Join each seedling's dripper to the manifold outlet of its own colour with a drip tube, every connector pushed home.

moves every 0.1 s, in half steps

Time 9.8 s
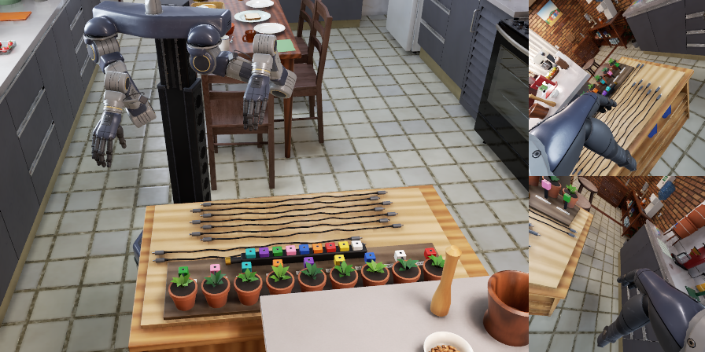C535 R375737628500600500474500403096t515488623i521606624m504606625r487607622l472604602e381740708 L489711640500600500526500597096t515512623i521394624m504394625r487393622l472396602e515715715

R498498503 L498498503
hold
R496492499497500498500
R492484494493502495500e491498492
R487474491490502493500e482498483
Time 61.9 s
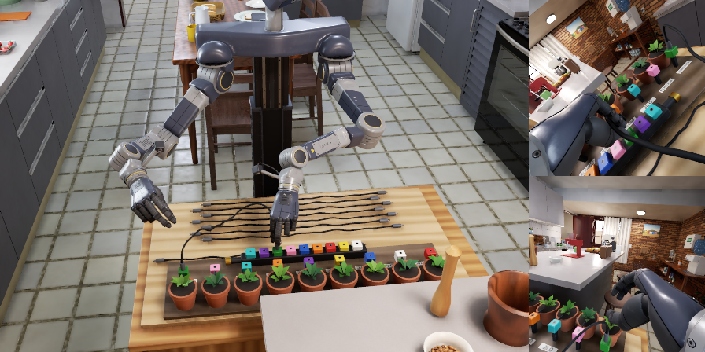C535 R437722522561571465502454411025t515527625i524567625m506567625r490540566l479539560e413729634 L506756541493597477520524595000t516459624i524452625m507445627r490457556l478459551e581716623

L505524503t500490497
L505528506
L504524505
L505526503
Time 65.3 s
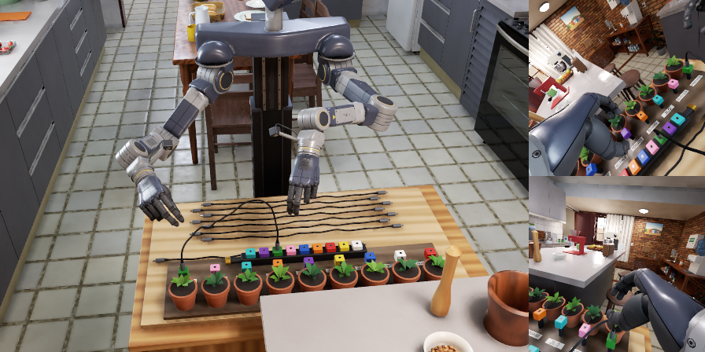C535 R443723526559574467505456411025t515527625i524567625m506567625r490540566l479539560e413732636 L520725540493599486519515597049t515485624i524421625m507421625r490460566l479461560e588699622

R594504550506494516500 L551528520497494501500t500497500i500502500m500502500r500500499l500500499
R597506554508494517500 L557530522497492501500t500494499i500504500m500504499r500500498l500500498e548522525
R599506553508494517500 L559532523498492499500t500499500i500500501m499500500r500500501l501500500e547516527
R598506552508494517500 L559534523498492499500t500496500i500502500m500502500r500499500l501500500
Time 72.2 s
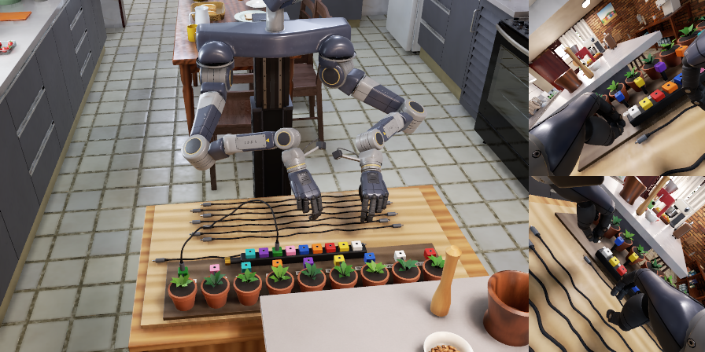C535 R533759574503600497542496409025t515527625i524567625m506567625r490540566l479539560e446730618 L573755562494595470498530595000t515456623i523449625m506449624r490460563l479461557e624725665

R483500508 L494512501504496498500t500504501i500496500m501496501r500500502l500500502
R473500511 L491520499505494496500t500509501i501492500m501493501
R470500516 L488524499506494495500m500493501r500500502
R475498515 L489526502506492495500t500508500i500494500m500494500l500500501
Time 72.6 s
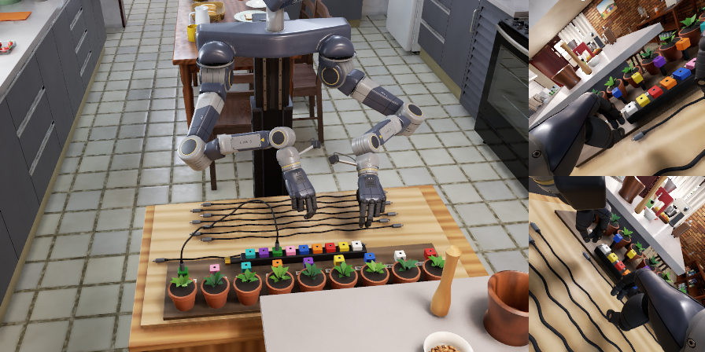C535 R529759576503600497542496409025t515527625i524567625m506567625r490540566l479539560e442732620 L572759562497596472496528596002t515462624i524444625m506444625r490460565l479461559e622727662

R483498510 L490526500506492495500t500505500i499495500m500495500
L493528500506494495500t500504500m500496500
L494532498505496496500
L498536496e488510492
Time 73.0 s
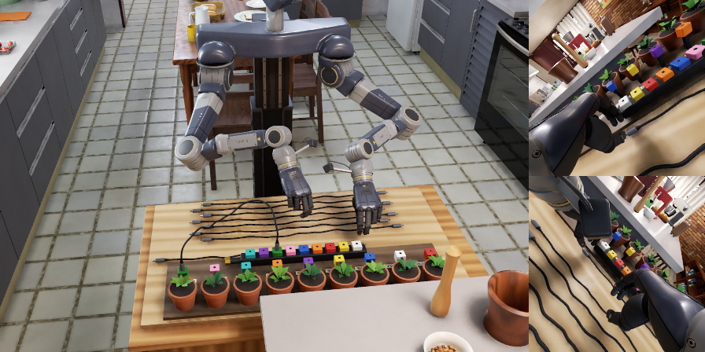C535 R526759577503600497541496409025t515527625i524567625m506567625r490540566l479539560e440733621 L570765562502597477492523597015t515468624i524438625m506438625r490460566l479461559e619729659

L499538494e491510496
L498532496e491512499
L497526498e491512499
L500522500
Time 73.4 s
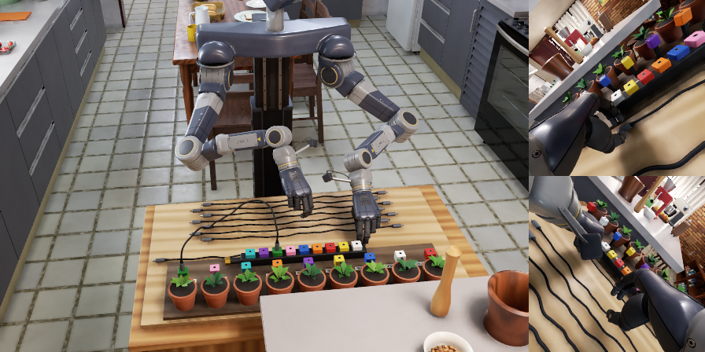C535 R526759577503600497542496409025t515527625i524567625m506567625r490540566l479539560e440732621 L570774560502597478491522597016t515469624i524438625m506437625r490460566l479461559e617732659

L499516502500498500500
L498508506506498502500
L499504509513496502500
L499502512523494501500
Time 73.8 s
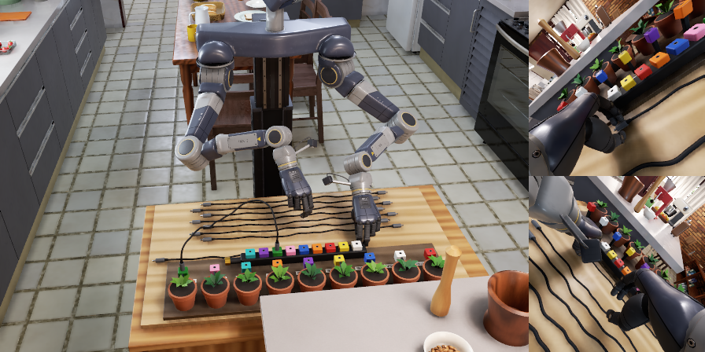C535 R526759577503600497542496409025t515527625i524567625m506567625r490540566l479539560e440732621 L570776561501598482489518598016t515468624i524437625m506437625r490460566l479461559e617732658

L498504511528494502500
L497502508522494503500t500503501
L497500508516496501500
L498500506
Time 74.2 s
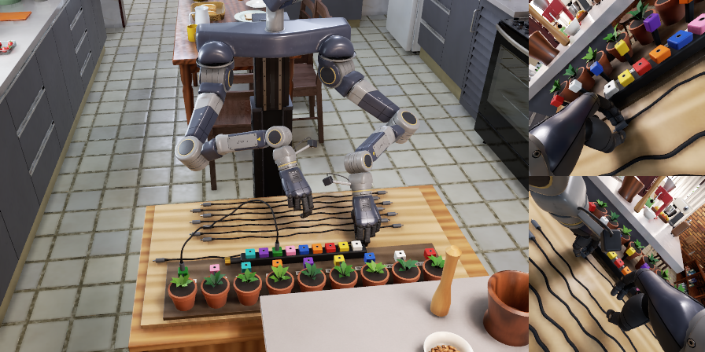C535 R526759577503600497542496409025t515527625i524567625m506567625r490540566l479539560e440732621 L570777563500600499485501599015t515468624i524437625m506437625r490460566l479461559e615728652

Lt500503501
L501500503500500500500
hold
L499500502
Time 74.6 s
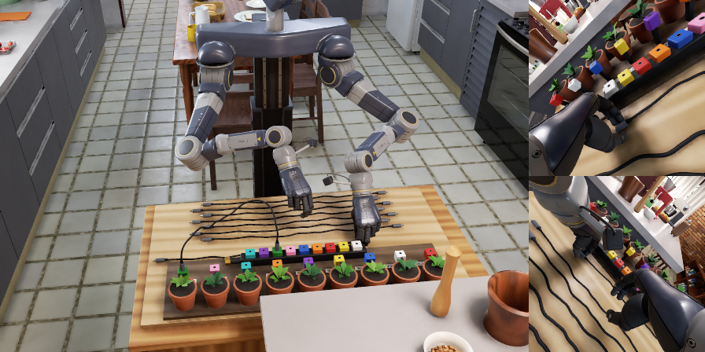C535 R526759577503600497542496409025t515527625i524567625m506567625r490540566l479539560e440732621 L570777563500600500485500599016t515469624i524437625m506437625r490460566l479461559e615728652

Lt500496500i500505500m500505500
hold
Lt500495500i500505500m500505500
L498500499i500502500m500505500
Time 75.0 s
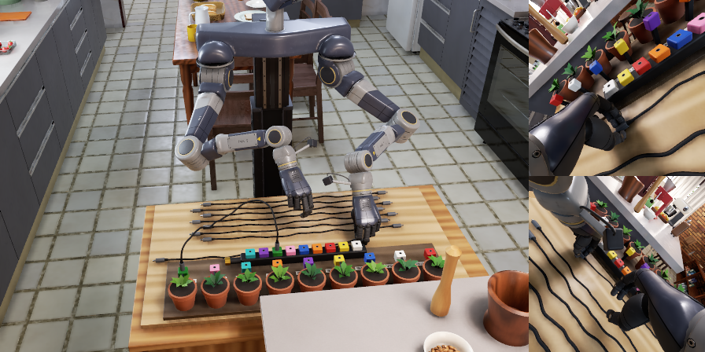C535 R526759578503600497542496409025t515527625i524567625m506567625r490540566l479539560e440732621 L570777564500600500485500599010t515467625i524442626m506442626r490460566l479461559e615728652

Lt500498499m500501499
Lt501491497i499504498m500503498l500500499
Lt502484494i499507497m500505497r500500497l500500497
Lt502480494i498508497m499507497l501500497
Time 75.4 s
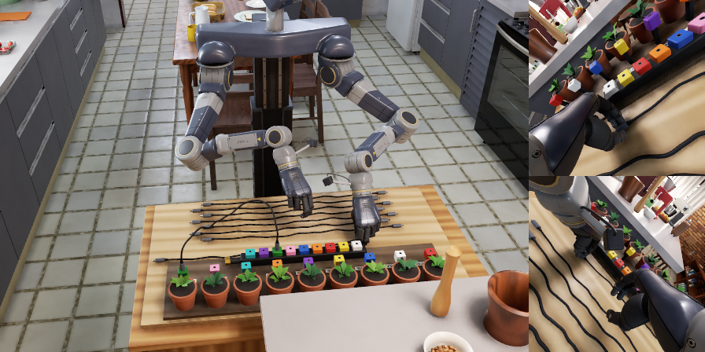C535 R526759577503600497542496409025t515527625i524567625m506567625r490540566l479539560e440732621 L570777563500600500485500599008t515466624i524442625m507443625r490460565l479461558e615728652

Lt502482494m499508496r500500497
Li498509497r500500497l501499498
L499498502l500500498
L499490502r500500497l500500498e503490495
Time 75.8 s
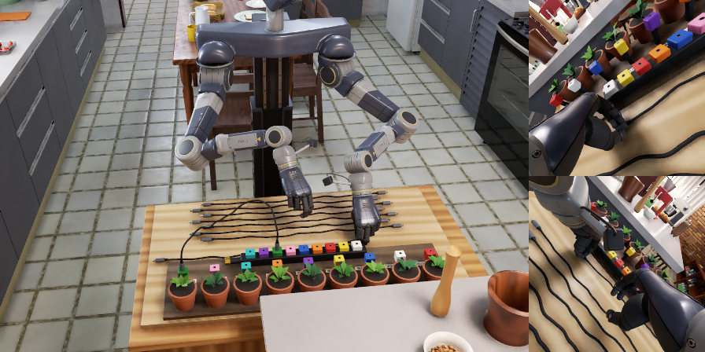C535 R526759577503600497542496409025t515527625i524567625m506567625r490540566l479539560e440732621 L570777563500600500485500599007t515465624i523442625m506443625r491460561l479461555e615728652

L501478503r500500497l500500498e506484495
L502456504496502502500e510482500
L504434508492506504500r499499498l500499498e519480511
L511416512486510507500e528480526
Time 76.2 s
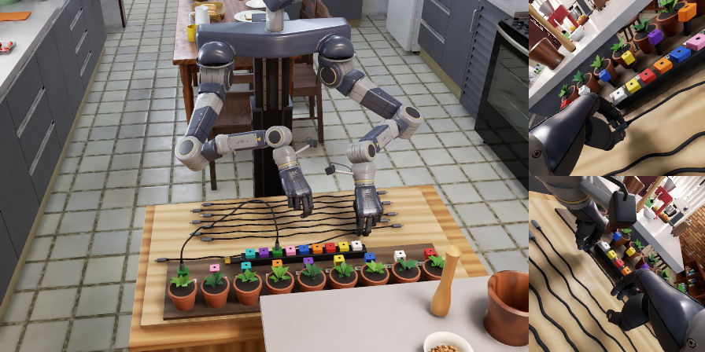C535 R526759577503600497542496409025t515527625i524567625m506567625r490540566l479539560e440733621 L571768564498600497487502599007t515465624i523442625m506443625r490460558l479460553e618724653

L516402516479512510500e533482540
L516396518478514511500r500499499l500499499e533486547
L516396518478516511500e530484545
L516396518477518513500e529482546
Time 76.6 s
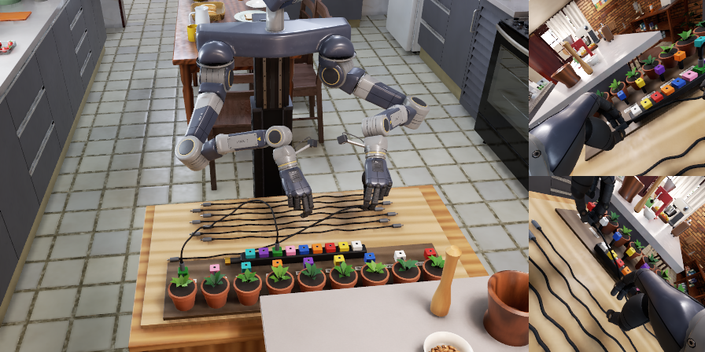C535 R526759577503600497542496409025t515527625i524567625m506567625r490540566l479539560e440732621 L575744567488597480498520598007t515465624i523442625m506443625r490459557l478459551e625720663

L518398517477518513500r500498499l500499499e525484546
L518398517476516510500e519486540
L518396517476516510500e515486532
L517396511478514511500e511486522
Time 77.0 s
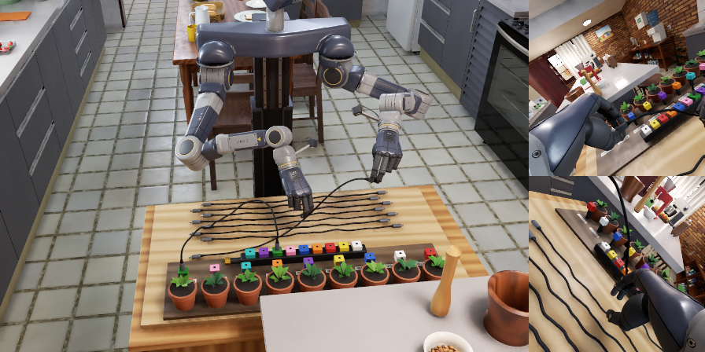C535 R526759577503600497542496409025t515527625i524567625m506567625r490540566l479539560e440732621 L578721569477591465508538592007t515465624i523442625m506443625r490457556l478458551e630717672

L517396504480514511500e509482508
L517398500483512510500e507478497
L518398495484510509500e505474489
L516396494484510509500e502472482
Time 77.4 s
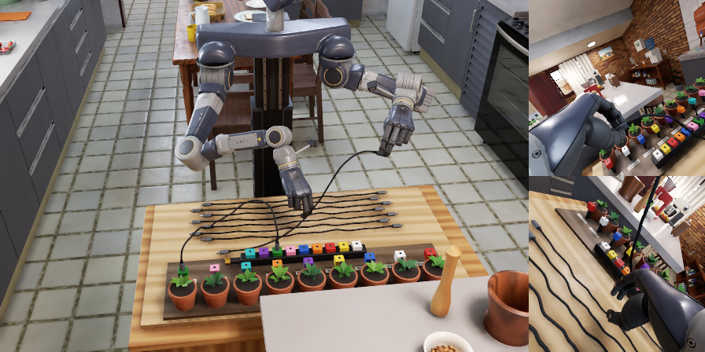C535 R526759577503600497542496409025t515527625i524567625m506567625r490540566l479539560e440733621 L582698568468584456512550586007t515465624i523442625m506443625r490457556l478458551e632712672

L514396493484512509500e500472478
L514398493484512509500
L516398494484510506500
L516398494484510506500
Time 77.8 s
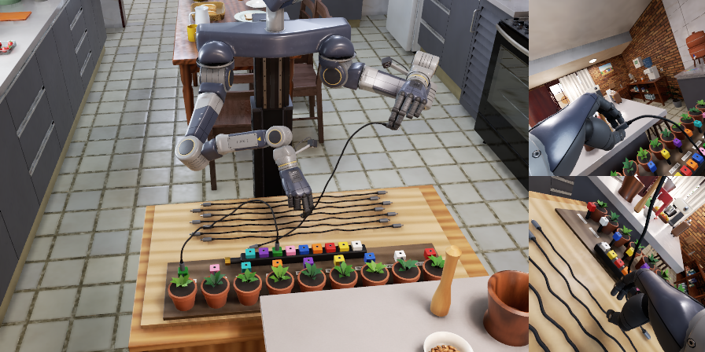C535 R526759577503600497542496409025t515527625i524567625m506567625r490540566l479539560e440732621 L586676566459576450516560578007t515465624i523442625m506443625r490457556l478458551e632706667

L513396495484510509500e492464466
L514398493484510509500e493460471
L516402494486508507500
L512416496489506505500
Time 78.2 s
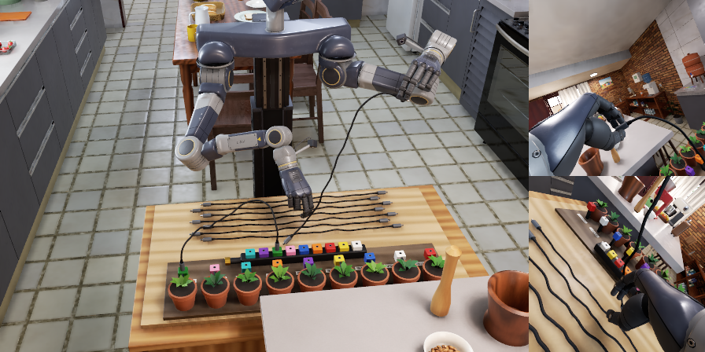C535 R526759577503600497542496409025t515527625i524567625m506567625r490540566l479539560e440733621 L590654564451568445518569570007t515465624i523443625m506443625r490457556l478458551e630697661

L507432497493504503500
L504454498496502502500
L500474500
L499488502
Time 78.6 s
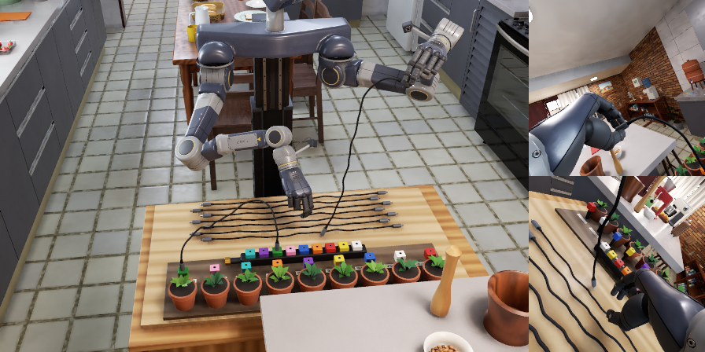C535 R526759577503600497542496409025t515527625i524567625m506567625r490540566l479539560e440733621 L591646563450566445518571568007t515465624i523443625m506443625r490457556l478458551e628691657

hold
hold
hold
hold
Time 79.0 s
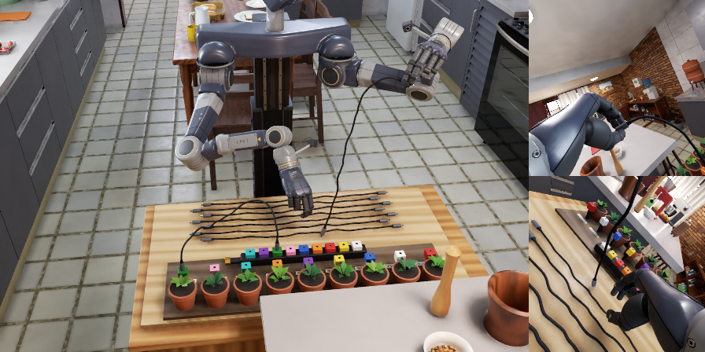C535 R526759577503600497542496409025t515527625i524567625m506567625r490540566l479539560e440733621 L591645563450566445518571568007t515465624i523443625m506443625r490457556l478458551e628691657

hold
hold
hold
Lt501483494m500507497
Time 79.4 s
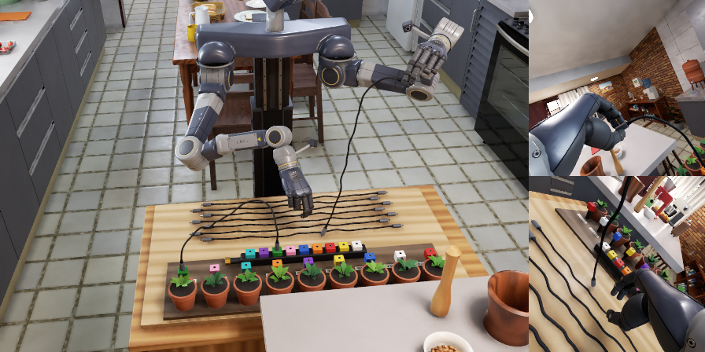C535 R526759577503600497542496409025t515527625i524567625m506567625r490540566l479539560e440733621 L591645563450566445518571568007t515465624i523443625m506443625r490457556l478458551e628691657

hold
hold
hold
hold
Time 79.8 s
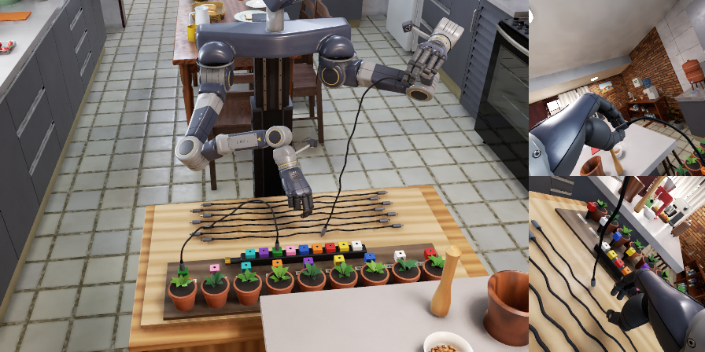C535 R526759577503600497542496409025t515527625i524567625m506567625r490540566l479539560e440733621 L591646563450566445518571568007t514465624i523443625m507442625r490457556l478458551e628691657

hold
hold
hold
R504504498
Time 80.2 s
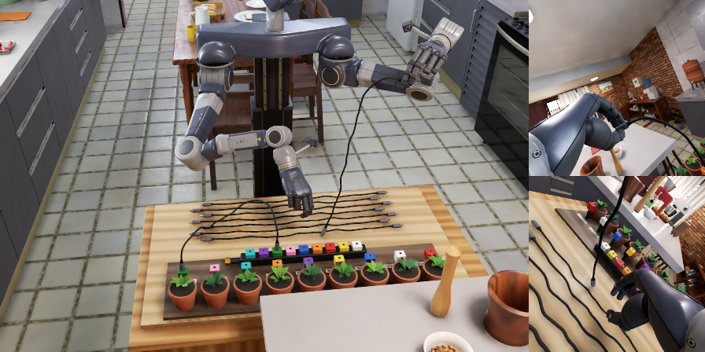C535 R526759577503600497542496409025t515527625i524567625m506567625r490540566l479539560e440733621 L591646563450566445518571568007t514465624i523443625m507442625r490457556l478458551e628691657

R514510493499500502500
R530518484497500505500
R543526479495498507500
R547528477495498507500e550484483
